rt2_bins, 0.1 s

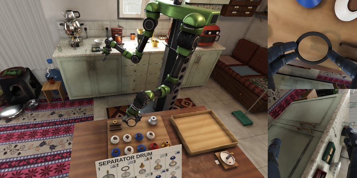R 445 -649 151, 50 -60 -62, 40 -47 79, 126, tips 0 -75 146, 12 74 147, -12 74 147. L 557 312 67, -1 0 -100, 99 -16 -1, 58, tips 0 37 136, 12 -38 138, -12 -37 138. Base. Camera 904 835 902, -42 -65 -64, -86 51 6

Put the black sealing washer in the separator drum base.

0 128 128 128 128 128 128 0 128 128 128 128 128 128 128 128 128 117 143 136 128 128 128 169 128 128 128 128 128 128 128 128 128 128 128 128
